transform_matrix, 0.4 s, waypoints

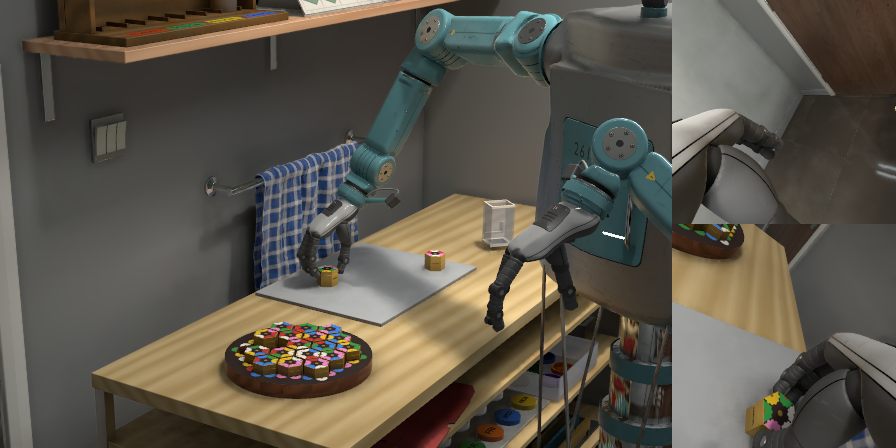R 290 -587 40, 0 0 -100, 100 -3 0, 37, tips 15 21 125, 21 73 125, 4 73 126. L 413 216 258, 0 0 -100, -100 0 0, 96, tips 15 12 123, 21 -106 124, 4 -106 125. Base. Camera 1230 1255 767, -44 -85 -29, -89 46 0
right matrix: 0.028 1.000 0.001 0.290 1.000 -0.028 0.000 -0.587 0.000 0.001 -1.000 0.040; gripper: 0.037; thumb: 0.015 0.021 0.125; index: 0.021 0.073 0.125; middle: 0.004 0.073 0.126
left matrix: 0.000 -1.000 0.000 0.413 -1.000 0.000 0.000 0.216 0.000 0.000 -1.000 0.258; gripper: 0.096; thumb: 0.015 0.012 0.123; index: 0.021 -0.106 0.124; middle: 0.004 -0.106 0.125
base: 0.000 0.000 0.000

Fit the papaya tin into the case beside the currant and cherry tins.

right matrix: 0.027 1.000 0.001 0.290 1.000 -0.027 -0.001 -0.587 -0.001 0.001 -1.000 0.038; gripper: 0.018; thumb: 0.016 0.036 0.121; index: 0.021 0.063 0.123; middle: 0.004 0.067 0.124
